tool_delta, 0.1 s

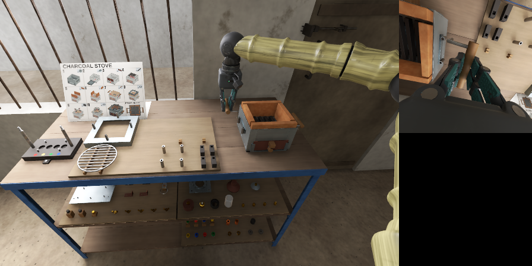R 113 417 690, 0 100 0, -100 0 -1, 16. Base. Head -9 39. Camera 618, 0 64 77, 100 0 0

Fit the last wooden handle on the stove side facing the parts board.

R491478522500499494484 B500500500 E501500
